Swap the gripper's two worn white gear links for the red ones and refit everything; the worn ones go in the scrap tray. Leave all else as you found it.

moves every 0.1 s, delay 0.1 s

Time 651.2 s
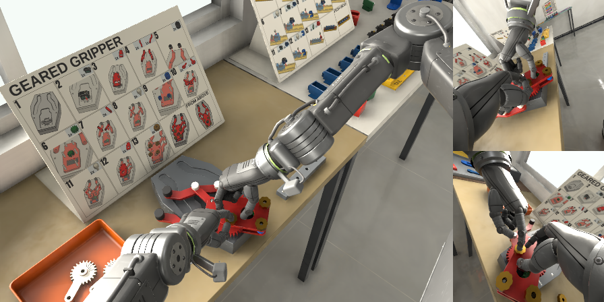C546 R505657359492598480402495519015t513520604i513560606m505536562r492533556l482533550e588595411 L499659344529595513479519404000t527435579i523411603m504467554r492469550l481469546e465598248

hold
hold
hold
hold
hold
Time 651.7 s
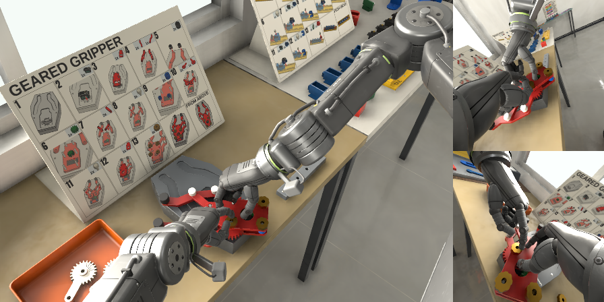C546 R505657359491598480402495519016t513520605i513559606m505537562r492533556l482533550e588595411 L499658344529595514480520404000t527435579i524408602m504467554r492469550l481469546e465598247

hold
hold
hold
hold
hold
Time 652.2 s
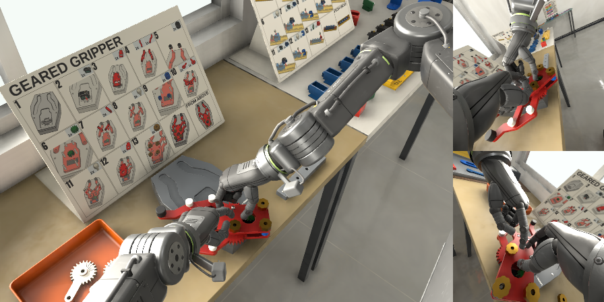C546 R505657359491598480402495519016t513519605i513559606m505537562r492533556l482533550e588596411 L499658344529595514479520404000t527435579i524408602m504467554r492469550l481469546e465598247

hold
hold
hold
hold
hold
hold
